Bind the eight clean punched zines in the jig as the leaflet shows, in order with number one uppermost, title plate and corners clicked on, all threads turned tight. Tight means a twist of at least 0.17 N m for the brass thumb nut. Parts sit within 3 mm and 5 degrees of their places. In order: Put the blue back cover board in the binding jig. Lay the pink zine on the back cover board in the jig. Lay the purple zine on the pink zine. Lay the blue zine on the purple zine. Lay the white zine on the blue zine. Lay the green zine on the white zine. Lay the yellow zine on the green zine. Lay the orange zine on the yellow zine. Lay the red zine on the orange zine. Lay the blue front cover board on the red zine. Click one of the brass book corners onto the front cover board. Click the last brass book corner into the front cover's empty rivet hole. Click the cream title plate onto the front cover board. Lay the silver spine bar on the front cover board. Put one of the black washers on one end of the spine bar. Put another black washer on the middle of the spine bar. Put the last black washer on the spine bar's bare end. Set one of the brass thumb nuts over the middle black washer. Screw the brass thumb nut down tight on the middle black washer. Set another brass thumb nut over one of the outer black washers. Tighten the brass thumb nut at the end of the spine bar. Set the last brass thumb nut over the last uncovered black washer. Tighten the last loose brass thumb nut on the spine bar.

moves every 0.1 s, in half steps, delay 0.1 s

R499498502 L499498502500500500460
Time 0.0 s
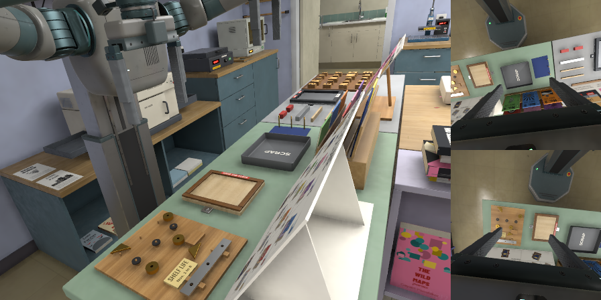C525 R460539391500600500555500584128e392483341 L528520483500600500555500584128e550467563

R497504496 L502510508500500500460
R495512484 L509526517500498500460
R493526467 L520554530500498500460
R490538449 L531580543500496500460
R488550436 L539602554500496500477
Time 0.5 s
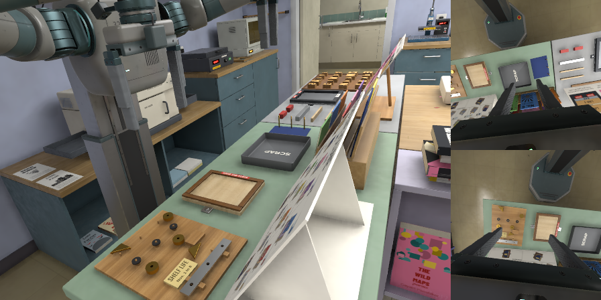C525 R459543386500600500555500584128e389485341 L531527486500600500554500584047e550472568

R488556427 L542612560e497570571
R487558424 L543616563500496500500e491566573
R487558424 L543616563498496499500
R486558423 L545616564498494499500
R486556423 L545616564
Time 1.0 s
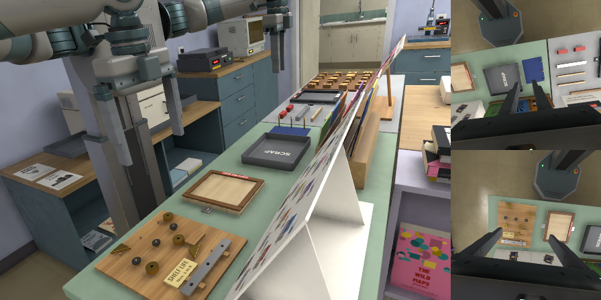C525 R457554371500600501555500584128e378492340 L540550498499600500551501586034e549486583

R487550433 L546616562501496498500
R489540446498500499500 L544616561501496498500
R493528464 L541612557501496498500e481544547
L537604553501496498500
L528596541
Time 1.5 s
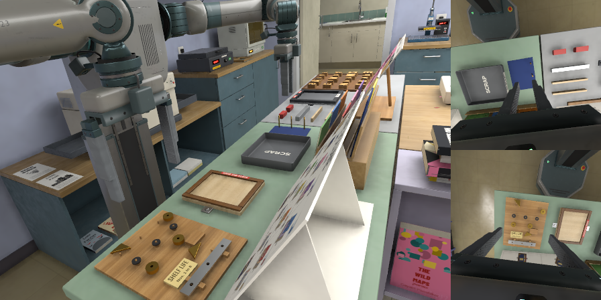C525 R455562361500600501555500584128e373496340 L549573509500600500549500587034e545497594

R498500499 L517588528
L510576515498498499500
L503560506
L500540504
hold
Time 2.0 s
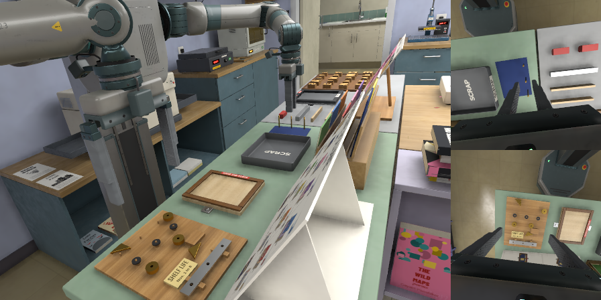C525 R455562361500600500555500584128e373496340 L551588513500600500548500588034e543503596

hold
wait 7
R496496503 L497496501
hold
hold
hold
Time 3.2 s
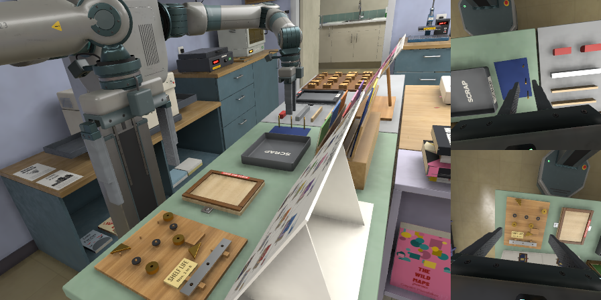C525 R455562361500600500555500584128e372496340 L551589513500600500548500588034e543503596

L499500502500500500492
L500508500
L500518500
L498528499
L498538499501500498500
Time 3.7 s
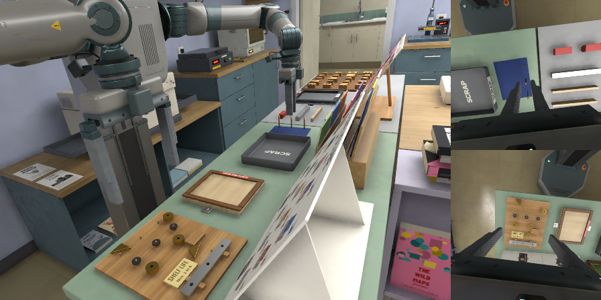C525 R455562361500600500555500584128e372496340 L551591513500600500548500588026e543504595

L497544501
L499548502
L499544502500500500500
L499534502
L499520502
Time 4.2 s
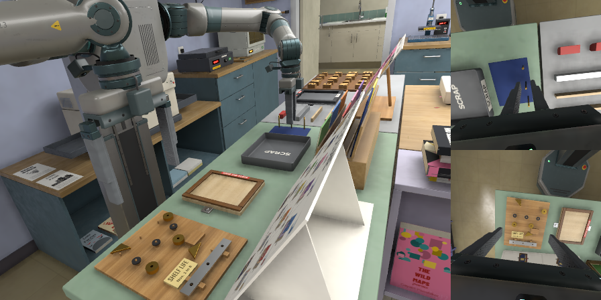C525 R455562361500600500555500584128e372496340 L552600512500600500548500588026e544508594

hold
hold
hold
L497498501500500500474
hold
hold
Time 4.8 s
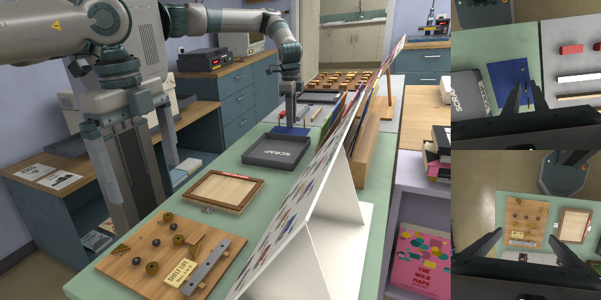C525 R455562361500600500555500584128e372496340 L551601513500600500548500588005e544509593

hold
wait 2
L499482502
L500464500
L498436499e503470499
L492418493
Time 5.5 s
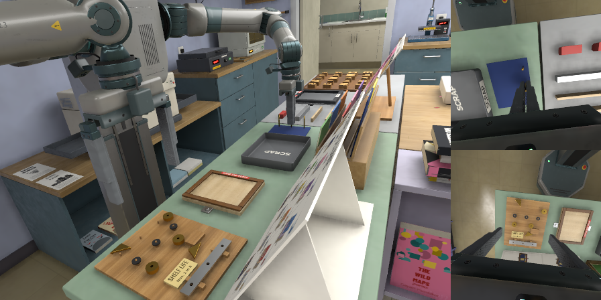C525 R455562361500600500555500584128e372496340 L551598512500600500548500588004e544507594

L479422472
L463438447
L445464419
L431480398500502500500
L422492385e540508371
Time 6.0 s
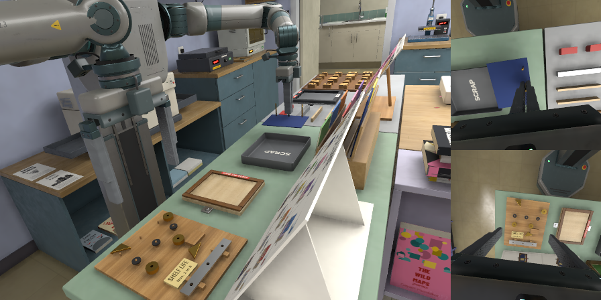C525 R455562361500600500555500584128e372496340 L546586504500600501548499588004e548503585

L418496381e537510365
L416498380e531508359
L415498382497502501500
L415498382
L416496380499502502500
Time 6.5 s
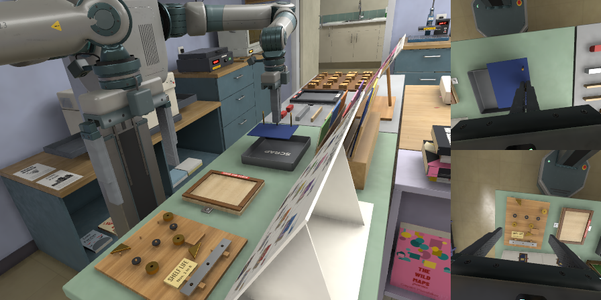C525 R455562361500600500555500584128e372496340 L530586480501600501549499587004e554505557

L416496380
L418496381
L418498381498502499500
L418498381e473508352
L418498381
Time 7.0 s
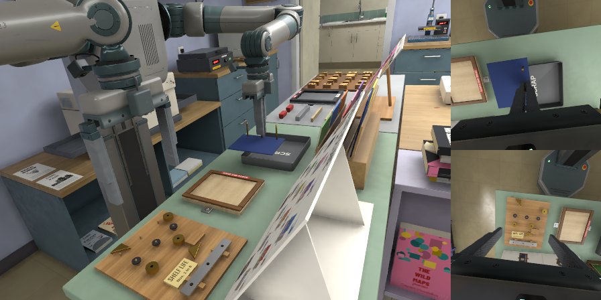C525 R455562361500600500555500584128e372496340 L514586455500600501549499587004e552508527

L417498383497502501500
L417498383
L418498384
L426502395
L436510409
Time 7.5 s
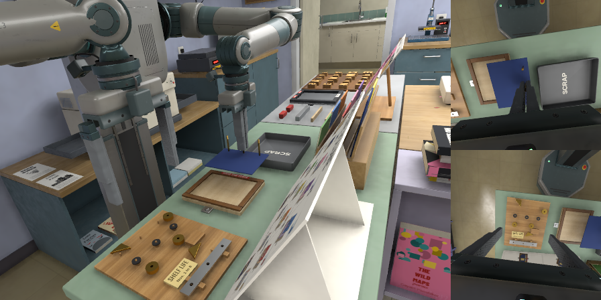C525 R455562361500600500555500584128e372496340 L498586431500600501550499586004e542510499

L454522438498502499500
R500498504 L472534464
L487534486
L495530497
L499518502
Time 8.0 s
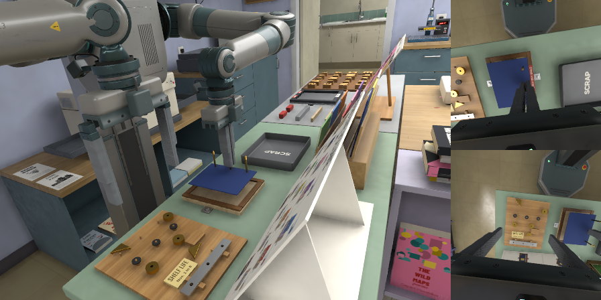C525 R455562361500600500555500584128e373496340 L490591421500600501551499586004e537514491

hold
L499502502
hold
hold
L501498503
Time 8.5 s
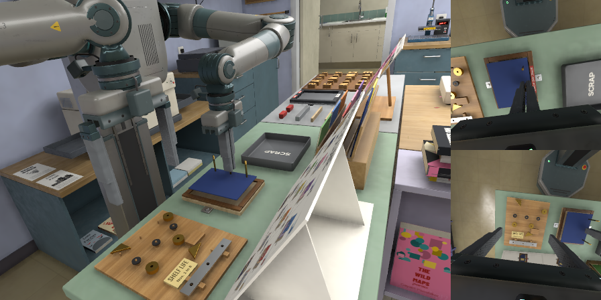C525 R455562361500600500555500584128e372496340 L490593420500600500551499586004e537515491

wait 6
L500498504
hold
hold
L500498504497500501500
L500500504496500500500
L500504504491500500500
L498506503488500500500
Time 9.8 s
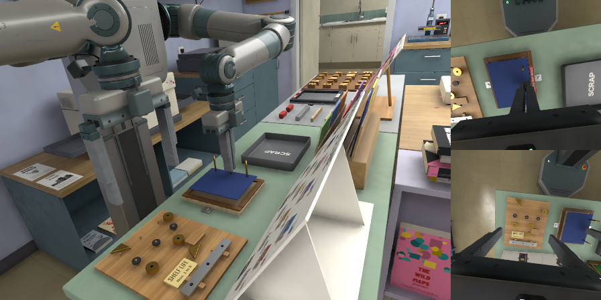C525 R455562361500600500555500584128e373496340 L491593421500600499551501586004e537515492

L498508503487498499500
L498510503
L497512505
L497512505497500501500
L498508508
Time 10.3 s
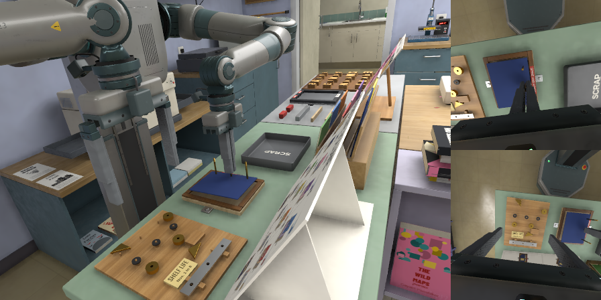C525 R455562361500600500555500584128e373496340 L490596421501600493550506586004e539517495

hold
L499502506504500500500
L498502503509500500500
L499504502511500501500
L499504502511500501500
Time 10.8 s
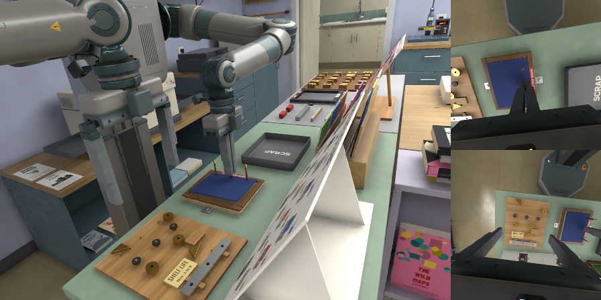C525 R455562361500600500555500584128e372496340 L490597422500600495550504586004e538518494

L500504500
L500502500504500500500
hold
hold
hold
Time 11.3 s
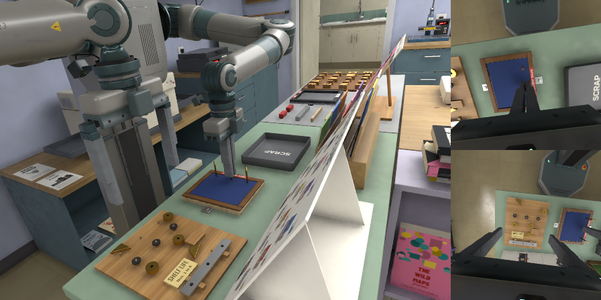C525 R455562361500600500555500584128e373496340 L490598421500600500550500586004e537518492

L501498503500500500530
hold
hold
hold
hold
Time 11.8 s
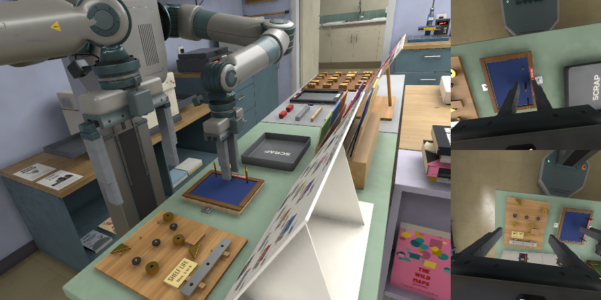C525 R455562361500600500555500584128e373496340 L490598421500600500550500586034e537518492

hold
L498476503
L502452505498500499500
L516426509496500495500
L538416519494500490500
L572422531490500481500
L601434545485500473500
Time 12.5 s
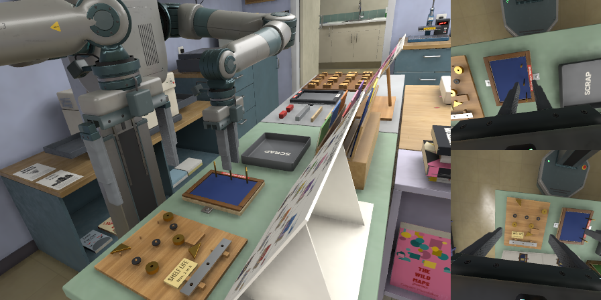C525 R455562361500600500555500584128e373496340 L494587422503600498550500586034e540509495

L624444553481500469500
L633446558480500466540
L636446560479500463540
L636446560479500463540
L635446557479500463540
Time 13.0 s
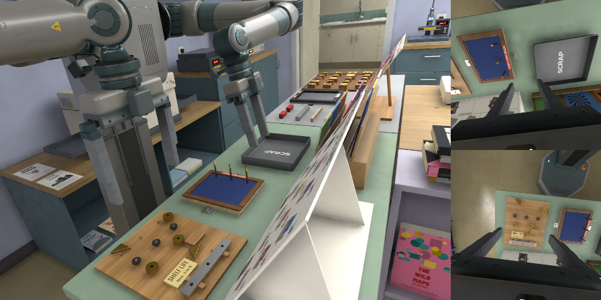C525 R455562361500600500555500584128e372496340 L518576433525596485551501586087e550499515

L635446557479500463500
L636444560479500463500
L636444560479500463500
L635442562479500463500e512480619
Re505496503 L635444562479500463500e507484619
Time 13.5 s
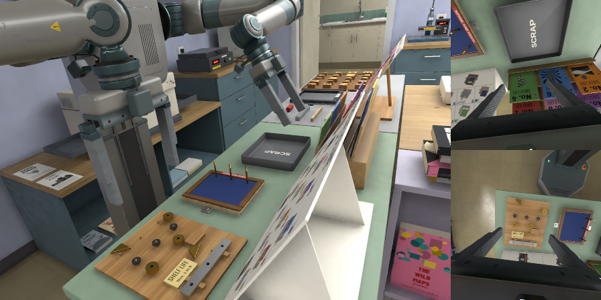C525 R455562361500600500555500584128e372496340 L546566444547584472551501586115e554494539

L631448557479500463500
L622454552482498467500
L601482536485498473500
L582508518490498481500
L558528503
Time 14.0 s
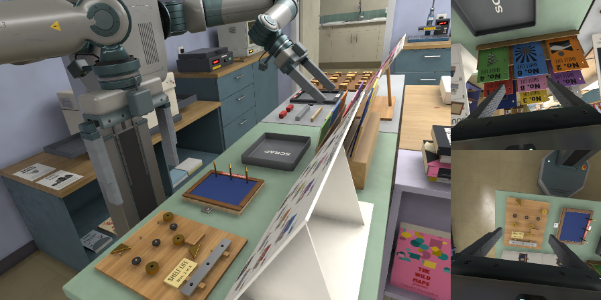C525 R455562361500600500555500584128e372495340 L570558453564567462550500586115e554494557

L540534495
L521524496
L508514498
hold
hold
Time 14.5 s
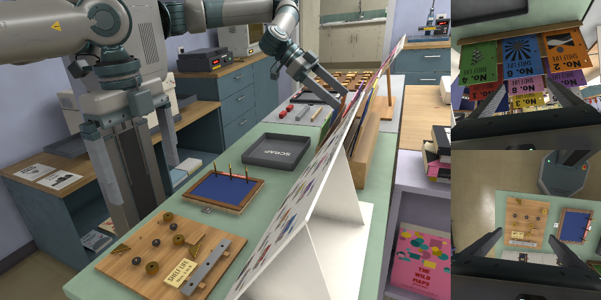C525 R455562361500600500555500584128e372495340 L577563452566565462550500586115e554498557

hold
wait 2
L505502498
L510508494
L518516487498502499500
L522522485
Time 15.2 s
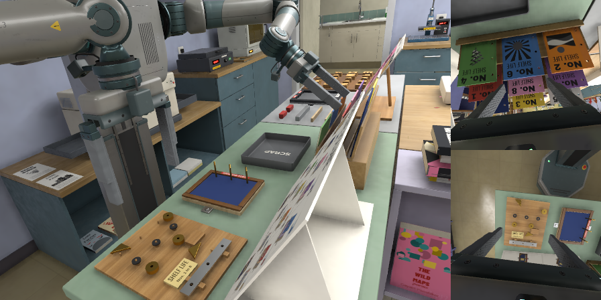C525 R455562361500600500555500584128e372495340 L578564452566564462550500586115e554498557

L522522485
L517518489
L510510494
hold
hold
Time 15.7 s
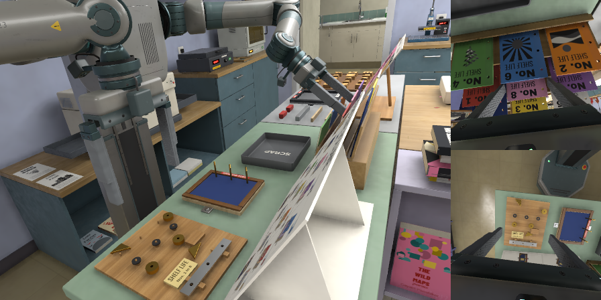C525 R455562361500600500555500584128e372495340 L582568449566564461551500586115e554501555

hold
L499498502500500500460
L499498502499500502460
L499498502500500500460
L499498502500500500490
L498498503500500500490
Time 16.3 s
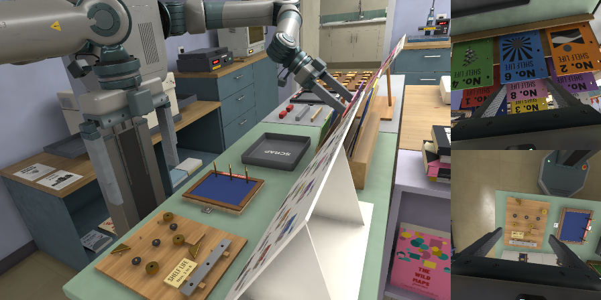C525 R455562361500600500555500584128e372495340 L582568449566564461551500586107e554501555

L499498502500500500490
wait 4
L502478501
L505452498
L512416495
L515390494
L517374491e498422503
